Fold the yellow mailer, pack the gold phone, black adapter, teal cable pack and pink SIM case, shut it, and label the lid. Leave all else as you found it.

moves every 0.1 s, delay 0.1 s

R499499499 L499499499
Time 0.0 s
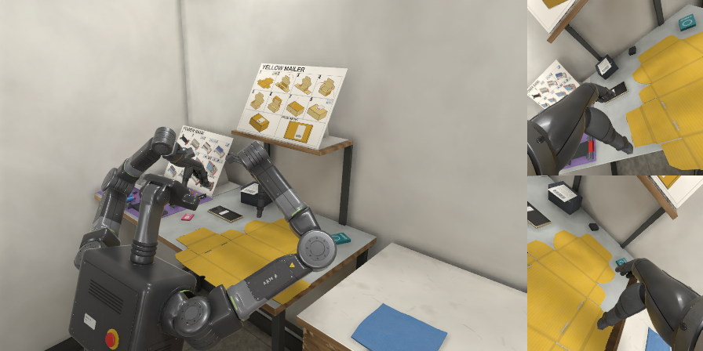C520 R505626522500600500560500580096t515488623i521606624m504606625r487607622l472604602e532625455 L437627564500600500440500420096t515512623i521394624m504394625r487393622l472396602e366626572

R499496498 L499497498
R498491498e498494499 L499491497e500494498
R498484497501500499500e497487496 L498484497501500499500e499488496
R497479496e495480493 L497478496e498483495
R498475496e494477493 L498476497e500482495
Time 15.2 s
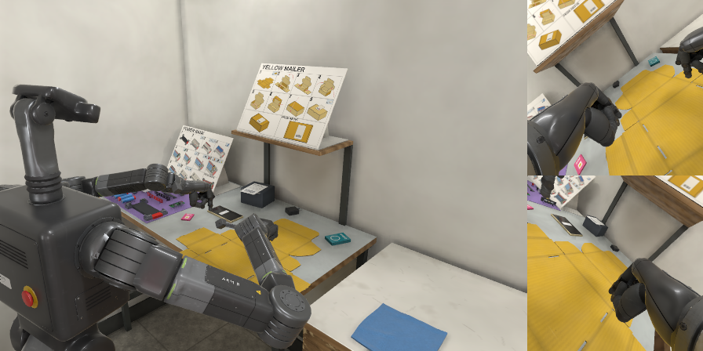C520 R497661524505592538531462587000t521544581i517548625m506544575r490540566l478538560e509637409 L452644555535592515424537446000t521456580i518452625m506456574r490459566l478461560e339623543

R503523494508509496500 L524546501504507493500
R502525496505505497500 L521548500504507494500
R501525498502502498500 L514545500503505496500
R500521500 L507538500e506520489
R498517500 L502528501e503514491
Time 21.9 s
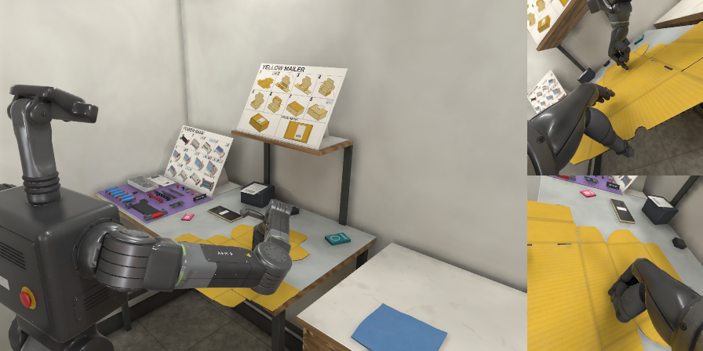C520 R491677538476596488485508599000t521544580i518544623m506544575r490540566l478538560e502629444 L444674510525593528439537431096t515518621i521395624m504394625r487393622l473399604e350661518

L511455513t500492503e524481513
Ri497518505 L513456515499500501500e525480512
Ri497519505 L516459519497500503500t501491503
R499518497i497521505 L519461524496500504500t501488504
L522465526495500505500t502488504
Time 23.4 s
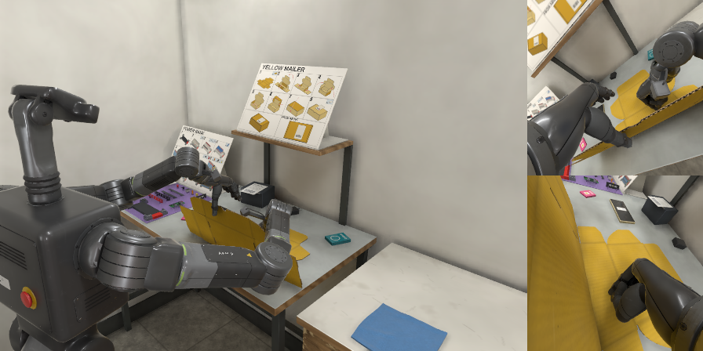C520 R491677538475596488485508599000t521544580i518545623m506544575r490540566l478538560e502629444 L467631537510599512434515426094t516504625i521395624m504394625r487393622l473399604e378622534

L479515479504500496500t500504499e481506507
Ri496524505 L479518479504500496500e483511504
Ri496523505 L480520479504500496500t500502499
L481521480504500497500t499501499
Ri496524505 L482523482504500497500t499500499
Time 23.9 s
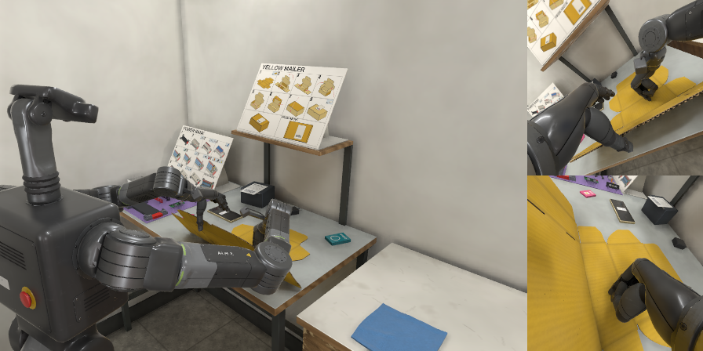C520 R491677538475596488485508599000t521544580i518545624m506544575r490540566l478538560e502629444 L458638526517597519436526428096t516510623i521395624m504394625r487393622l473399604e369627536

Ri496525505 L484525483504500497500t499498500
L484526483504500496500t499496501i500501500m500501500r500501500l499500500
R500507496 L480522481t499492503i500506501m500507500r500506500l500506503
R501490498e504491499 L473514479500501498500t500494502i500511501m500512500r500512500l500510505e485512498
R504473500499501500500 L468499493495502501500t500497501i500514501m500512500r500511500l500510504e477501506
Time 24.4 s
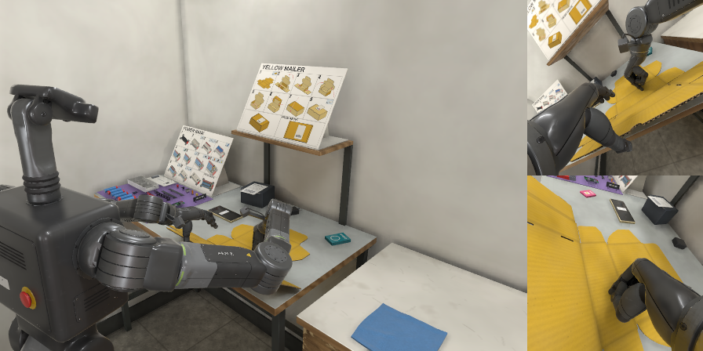C520 R491676538475596487485509598000t521544580i517547624m506544575r490540566l478538560e502629444 L449650516523594526438535430095t515507624i521397625m504396625r487395622l473401605e363637534

R507460500500503501500i499504501 L467482514490505504500t500501500i500512500m500512500r500511500l500504502e464488514
R514459495501508504500i502488498 L467469531486506506500t500494500i500501500m500501500r500505500l500499500e455479518
R522466490502512506500i503484497 L468464536484507506500t501478501i500505501m500502500r500504500l500499500e453474517
R528475487503515508500i502487497 L470467536484508506500t500497500i500502500m500504500r500503500l500502500
R531479487503516509500i501493498 L473470538484509506500t500500499i500502499m500505500r500504500
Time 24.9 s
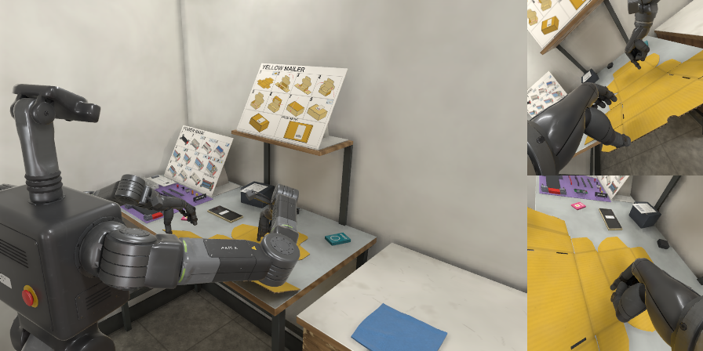C520 R497661537470595490494509599000t521544580i516555627m506544575r490540566l478538560e506622440 L433642522519598508431519430072t515496625i521410626m504409625r487410622l473409608e345632539

R531480487503517509500 L480483539485510506500t500504499i500500499
R529480488503517509500 L488500539487513505500r500501500
R529480487503516509500 L496517539490515505500t500497500
R529481487503516509500 L503529538492517504500t500489500i500507500m500504500
R528483489503516509500 L507534536493517503500t501476498i500514499m500507499
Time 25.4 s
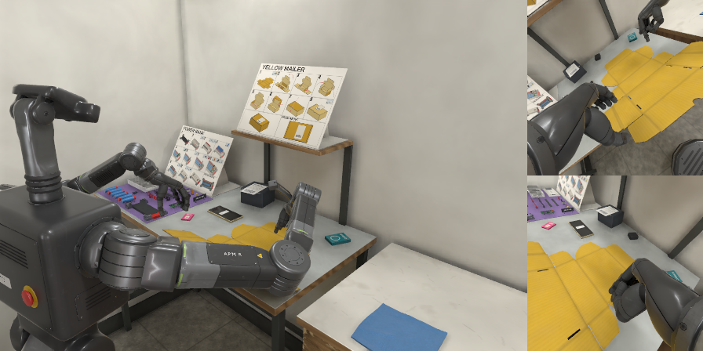C520 R512651531455589506522504598000t521544580i517548625m506544575r490540566l478538560e511620430 L424637541507598481417496444066t515495625i521413625m504413625r487413622l473415610e330626541

R527484493503516509500 L508537536494517502500t500499500i500501500m500501500
R524488500503516509500 L508536535494517502500t499509499i500493500m500497500l499498499
R520492506504515509500 L508537535494517503500t499513500
R518497513505515509500 L506535531495516502500i500496500
R515500519505515509500 L503532525497513501500l500498499
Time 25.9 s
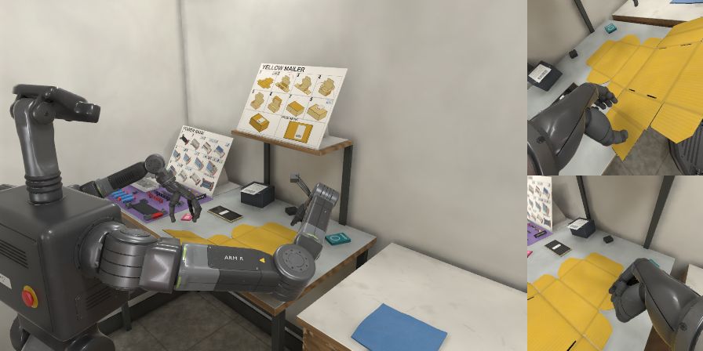C520 R525644530445580525547505588000t521544580i517548625m506544575r490540566l478538560e513620425 L428655559495595468405485473061t515491624i521414625m504415625r487413622l473416611e338630540

R513503524505515509500e495503514 L499526514499509500500
R511504526506516509500e495503517 L496519503
R511504527506516509500 L494514496502501499500l499496499
R511504527506515509500 L493511494503500497500
R508504520504511507500 L492512493506500495500
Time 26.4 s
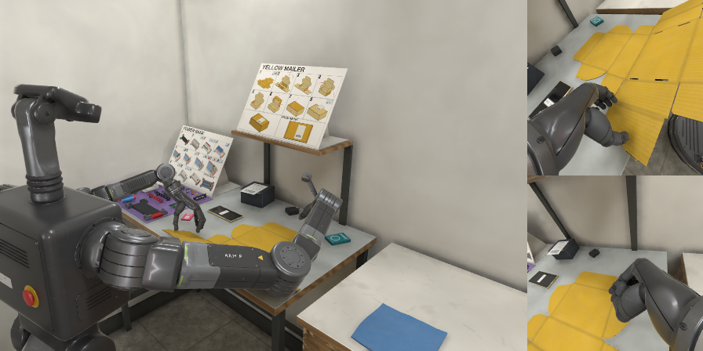C520 R533645543443567547568507573000t521544580i517548625m506544575r490540566l478538560e510622432 L428668565490594467402484486063t515492624i521413625m504414625r487413622l474417611e344632539

R503502511502506503500 L492512492509500492500
L492512492510500491500
R499498499 L493512493511500490500
L495515495509500492500
L498518497
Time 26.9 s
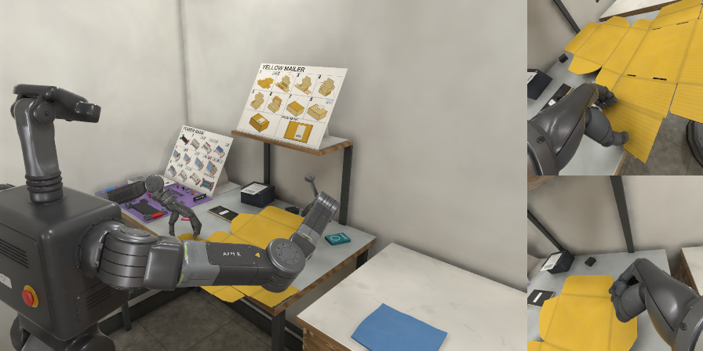C520 R535646549444562555574509566000t521544580i517548625m506544575r490540566l478538560e508623436 L425674562502598481401499485063t515492624i521413625m504414625r487413622l474416611e332639536

L499515499
hold
L498515499499500500500
L497515498m500499501
Lt500497501
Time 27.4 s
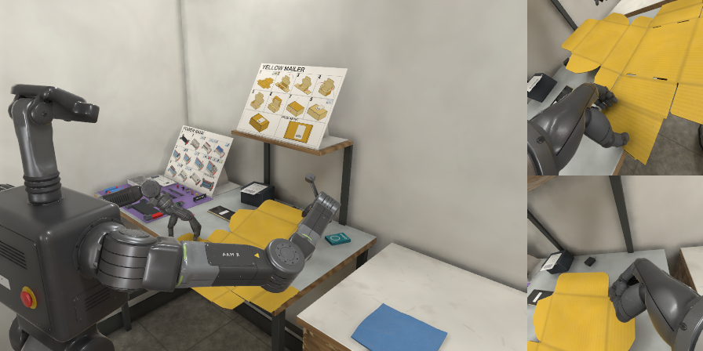C520 R535646548444562555574509566000t521544580i517548625m506544575r490540566l478538560e508623436 L425676562505599486401503485066t515495624i521413625m504415624r487413622l474416611e330641534

Lt500496501
hold
Lm500498501
R499499501 Lt500496501
R499498502
Lt500495501l499497499
Lm500498501
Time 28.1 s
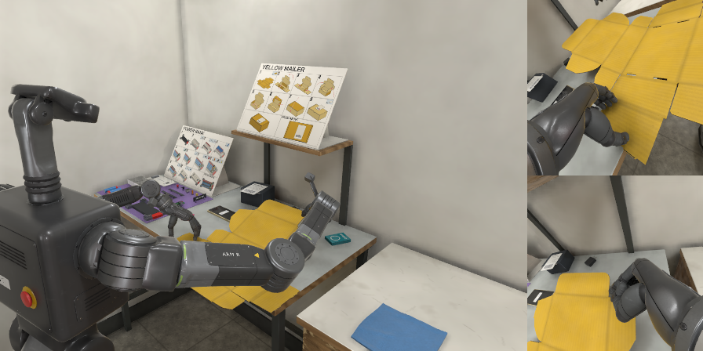C520 R535646549444562555574509566000t521544580i517548625m506544575r490540566l478538560e508623436 L425676562505599486401503485065t515494624i521413625m504414625r487413622l473416610e330641534

hold
Lt499495501l500498499
R500502502500501500500
R502511505
R505521509500502500500 Lt500496500i500502500m500501500l499494498
R506526512 Lt500492500i500505500m500502500
R507526513500502500500 Lt501486499i500508500m500504500
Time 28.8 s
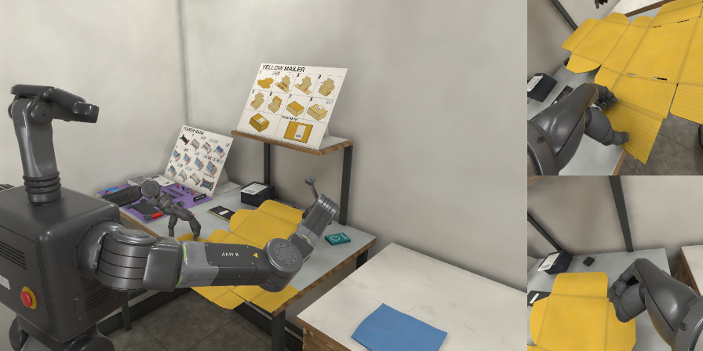C520 R536650550445562555575509565000t521544580i517548625m506544575r490540566l478538560e506624439 L425676562505599486401503485064t515493625i521414625m504414625r487413622l474417611e330641534

R506526513500502499500
R504523512499502499500 Lt500488499i500502500m500503500
R496515512 Lt500490500i500498500m500502500l499496499
R488506513 Lt500493500i500496500
R483502514 Lt500495500i500496500m500501500
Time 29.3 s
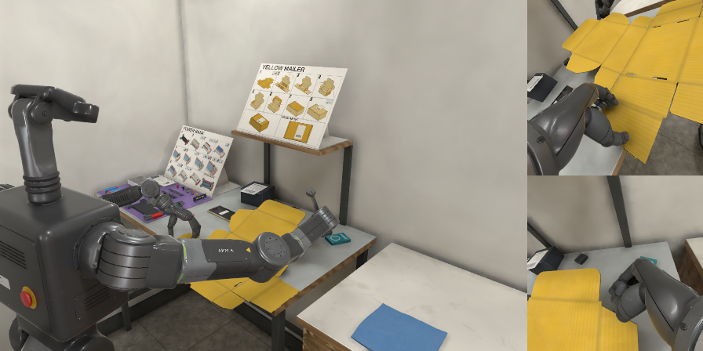C520 R537661556446562557577509563000t521544580i517548625m506544575r490540566l478538560e500625449 L425676562505599486401503485061t515493624i521420625m504414625r487413622l474414610e330641534

R483497512500500500500 Lt500496500i500497500
R485483503501496501500 Li500498500
R487470493502492501500 Lt500496501i500498500
R488462486502489502500i500499500e515491481 Lt499497501
R486462484502488502500e514490482
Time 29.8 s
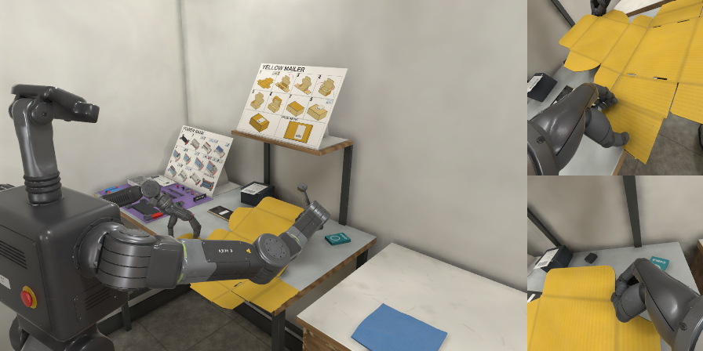C520 R530656559443561555574509567000t521544580i517548625m506544575r490540566l478538560e501626447 L425676562505599486401503485064t516494624i521416625m505414624r487413622l473412609e330641534

R484465483502487503500 Lm500500501
R481467481502486503500
R480471480501484501500 L497515498t500497500
R480474480501482500500i500501500
R480478482501480498500
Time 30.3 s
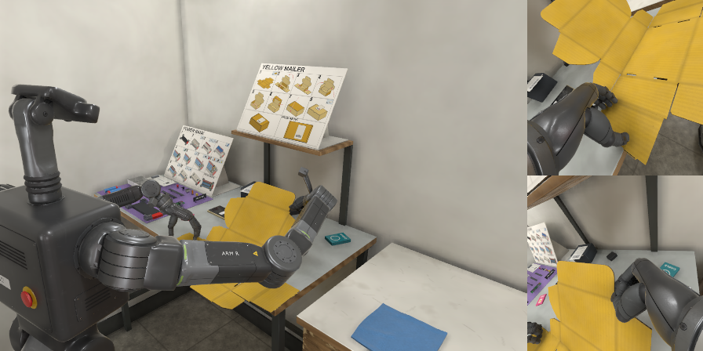C520 R521639549430558542556509582000t521544580i517547624m506544575r490540566l478538560e507622439 L425676562505599486401503485064t515494624i521415625m504415625r487413622l473412609e330641534

R482482483501480497500
R484486486501480496500i499502501
R485490487500481495500
R485493488501481494500i499503501
R485495488501481493500 Li500499500
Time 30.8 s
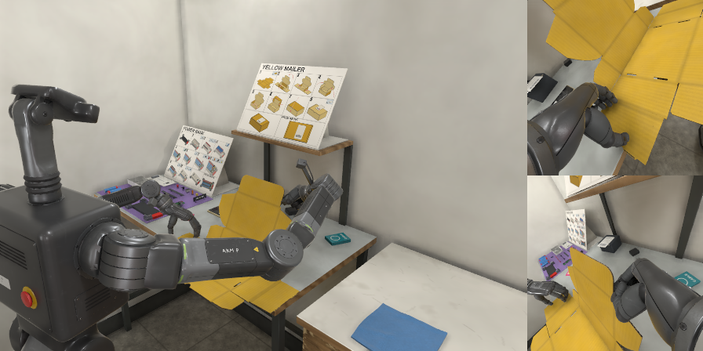C520 R512631539423562518526505596000t521544580i517547624m506544575r490540566l478538560e507618441 L425676562505599486401503485065t515495624i521415625m505415625r487413622l473412609e330641534

R485497488502481493500
R484498488502481493500
R483503486501481494500i500498499
R482506484501482494500
R481512481501482495500e501505495
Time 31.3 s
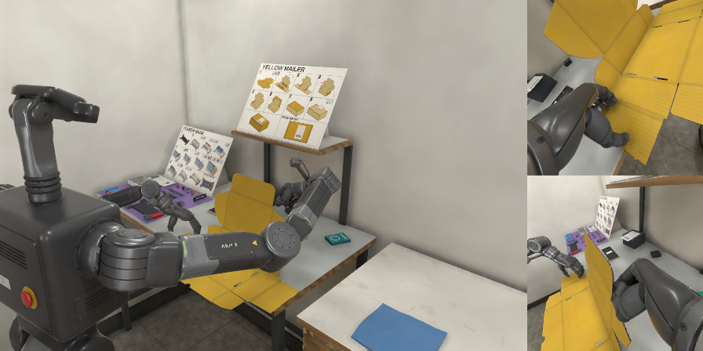C520 R505630532429570496494500600000t521544580i517550625m506544575r490540566l478538560e506615445 L425676562505599486401503485065t515495624i521414625m505415625r487413622l473412609e330641534

R482519479500483497500e501509492
R483527480499487500500e501515490
R485530483499491502500
R491521490499495502500
hold
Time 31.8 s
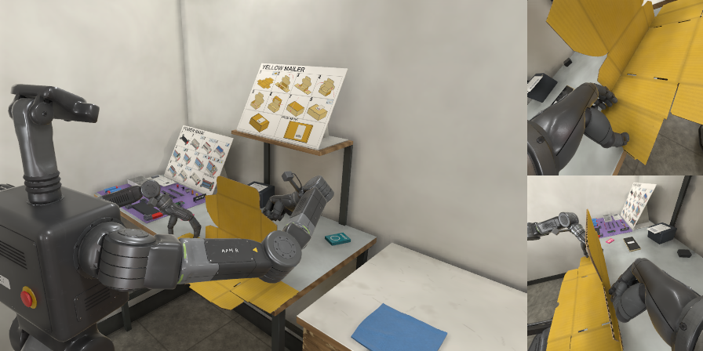C520 R497641521435573479469500595000t521544580i518546624m506544575r490540566l478538560e506621441 L425676562505599486401503485065t515495624i521414625m505415625r487413622l473412609e330641534

Ri499503501
hold
Ri499504501
R496507496500500501500
R490517488
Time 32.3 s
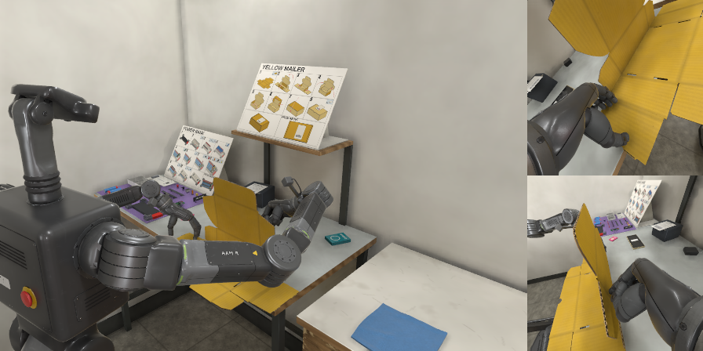C520 R496643520434572477468500595000t521544580i517547624m506544575r490540566l478538560e506622440 L425676562505599486401503485065t515495624i521414625m505415625r487413622l473412609e330641534

R487527483500500500500i499504501
R486530484501499498500i499505501
R487532488504498495500
R489533491506497491500i499505501
R491531493509497487500i499505501
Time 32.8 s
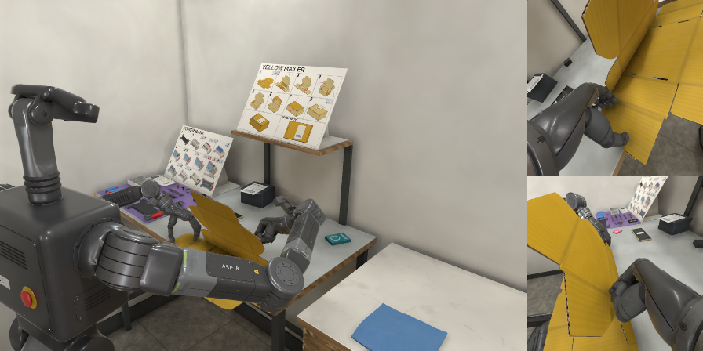C520 R491657513438575479466498594000t521544580i517548624m506544575r490540566l478538560e507631430 L425676562505599486401503485065t515494624i521414625m505415625r487413622l473412609e330641534

R492524493510498486500i499506501
R493519494510499488500
R495516496508499491500
R497517499505499494500e500504489
R498520499i499504501
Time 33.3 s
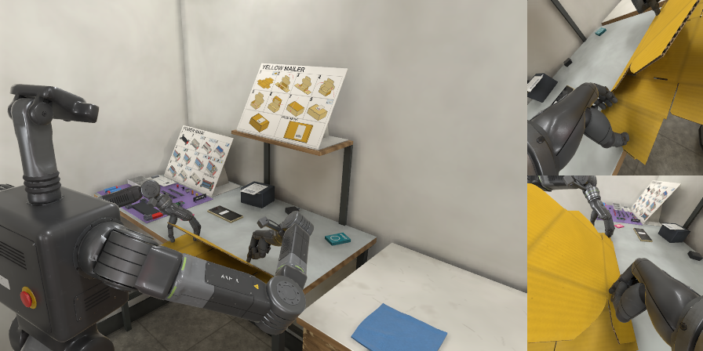C520 R488667511454589491462490592000t521544580i517548625m506544575r490540566l478538560e507636420 L425676562505599486401503485065t515494624i521414625m504414625r487413622l473412609e330641534

R498524499
R497529498
R497529497
Ri499505501
Ri499506501
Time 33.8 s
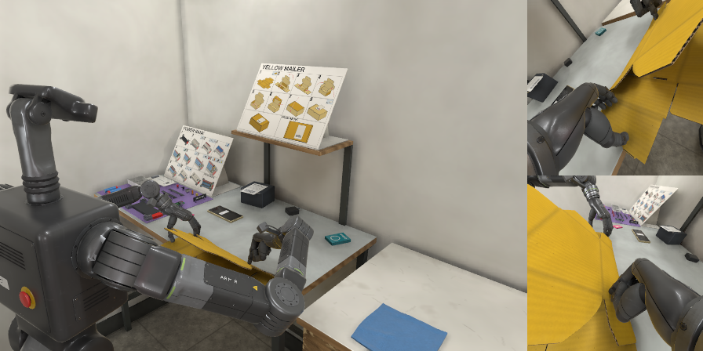C520 R489669512455589495463487592000t521544580i517547624m506544575r490540566l478538560e507637419 L425676562505599487401503485064t515493624i521414625m504414625r487413622l473412609e330641534

Ri499506501
Ri499507501
Ri499507501
R495521495i499508502
R495517495
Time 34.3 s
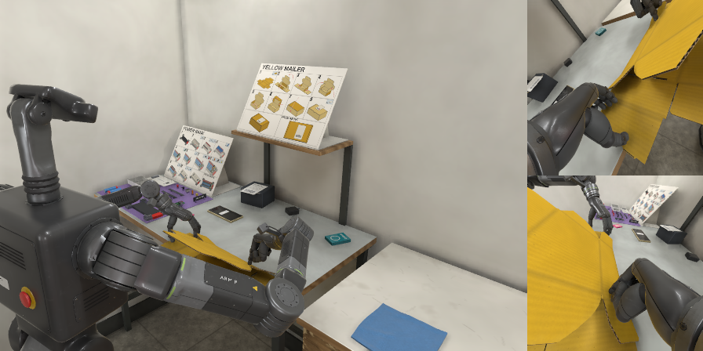C520 R489670512455589494463487592000t521544580i517548625m506544575r490540566l478538560e507638419 L425676562505599487401503485064t515493624i521414625m504414625r487413622l473412609e330641534

R495515495i498509502
hold
hold
hold
hold
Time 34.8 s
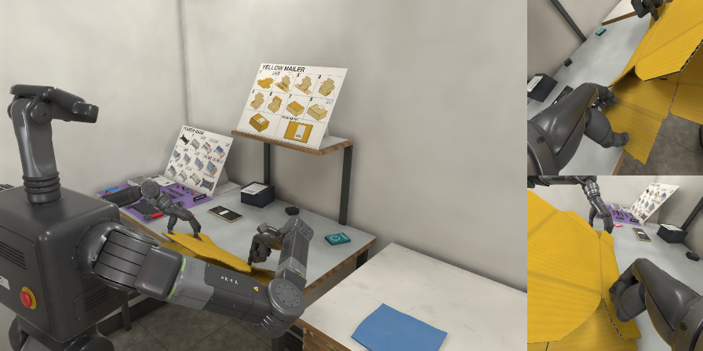C520 R489670511455589494463488592000t521544580i517550625m506544575r490540566l478538560e507638419 L425676562505599487401503485065t515494624i521414625m504414625r487413622l473412609e330641534

hold
hold
Ri499508501
hold
hold
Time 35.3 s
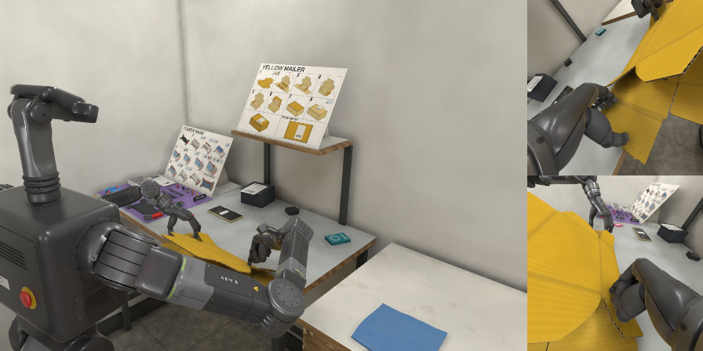C520 R489670511455589493462488592000t521544580i517550625m506544575r490540566l478538560e507638419 L425676562505599487401503485065t515494624i521414625m504414625r487413622l473412609e330641534

hold
hold
R495513498i498508501
hold
hold
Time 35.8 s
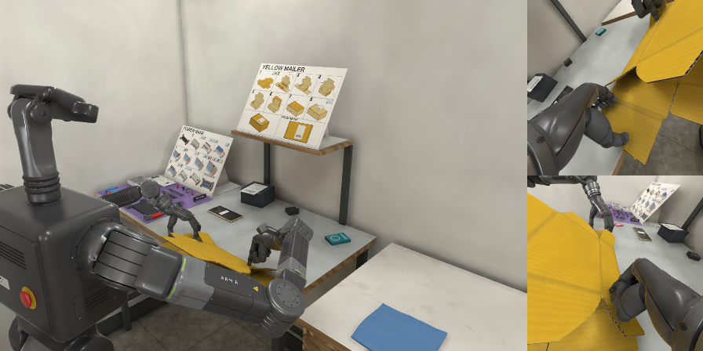C520 R489670511455589493462488592000t521544580i517550625m506544575r490540566l478538560e507638419 L425676562505599486401503485065t515494624i521414625m504414625r487413622l473412609e330641534

hold
Ri498509501
hold
hold
hold
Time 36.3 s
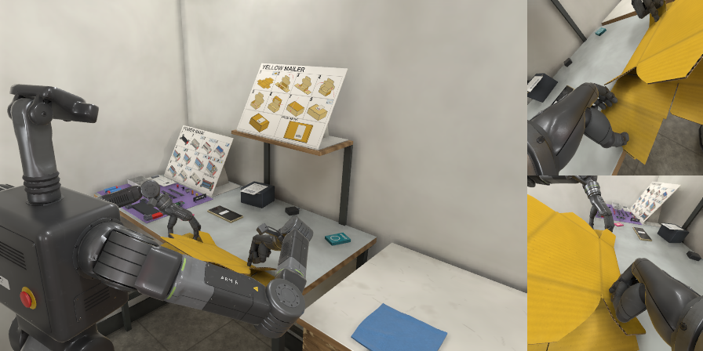C520 R489670511456589493462488592000t521544580i517550625m506544575r490540566l478538560e507638419 L425676562505599487401503485065t515494624i521414625m504414625r487413622l473412609e330641534

hold
hold
hold
hold
hold
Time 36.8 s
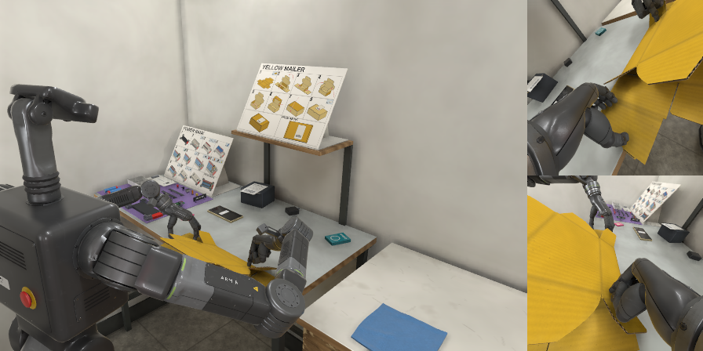C520 R489671511456589493462488592000t521544580i517550625m506544575r490540566l478538560e507638419 L425676562505599487401503485065t515494624i521414625m504414625r487413622l473412609e330641534

hold
hold
Ri498509502
hold
hold
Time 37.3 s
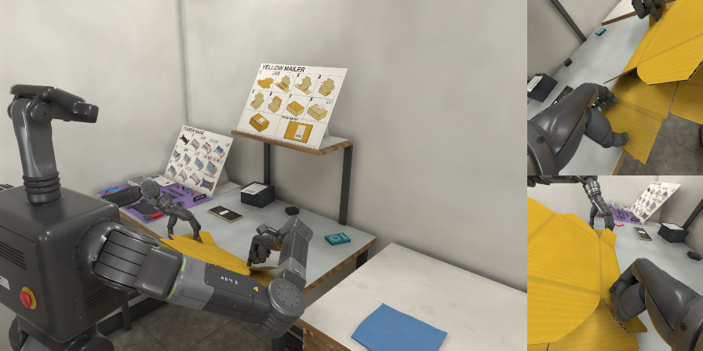C520 R489671511456589493462488592000t521544580i517550625m506544575r490540566l478538560e507638419 L425676562505599487401503485065t515494624i521414625m504414625r487413622l473412609e330641534

Ri498510502
hold
hold
hold
hold
